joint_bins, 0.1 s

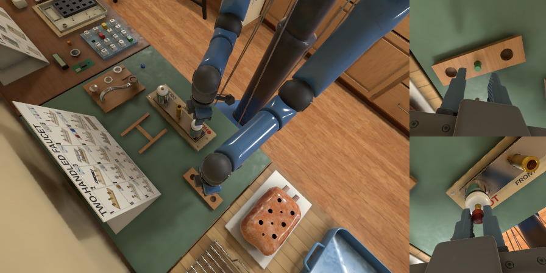R joints -30 22 87 0 -109 59, 500 22 1019, 0 0 -100, -50 -87 0, 18. L joints -1 34 57 0 -91 -29, 629 206 955, 0 0 -100, -50 -86 0, 34. Torso joints 830. Base. Camera 806 243 1702, -37 -21 -91, -71 69 13

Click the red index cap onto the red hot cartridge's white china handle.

128 127 126 128 131 128 25 128 128 128 128 128 128 93 128 128 128 128
